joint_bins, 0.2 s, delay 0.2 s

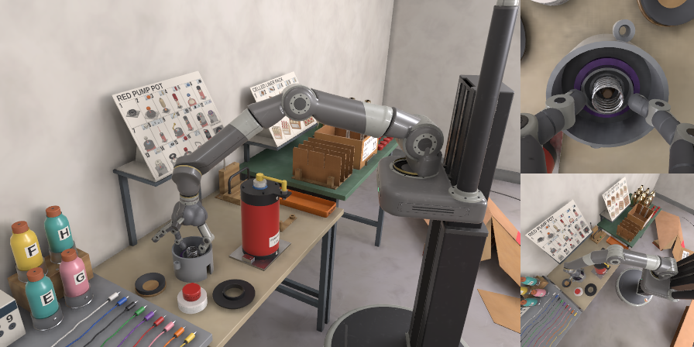R joints -10 67 10 60 -29 60 17, 755 178 99, 3 -1 -100, 98 -20 4, 48, tips 0 -37 176, 30 125 157, 0 34 178, -30 124 157. Torso joints 781. Base. Camera 287 1308 930, 18 -89 -42, -98 -20 -1

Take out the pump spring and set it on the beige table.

128 128 128 128 128 128 128 71 128 132 128 128 128 128 128 124 128 128 128 128 128 128 128 128
